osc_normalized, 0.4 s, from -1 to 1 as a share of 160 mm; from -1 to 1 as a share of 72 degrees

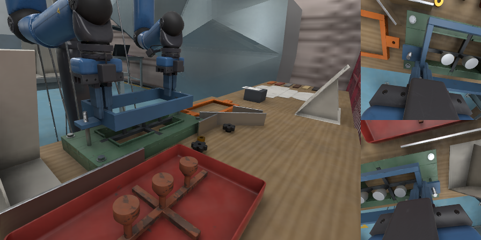R 365 -217 127, 1 0 -100, -9 -100 0, 10. L 342 72 128, 0 0 -100, -9 -100 0, 10. Base. Camera 754 -464 279, -52 78 -36, 82 57 5

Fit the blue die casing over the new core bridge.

[0.001, 0.001, -0.224, 0.000, 0.000, 0.000, 0.99, -0.002, -0.005, -0.220, 0.000, 0.000, 0.000, 0.99, 0.000, 0.000, 0.000]
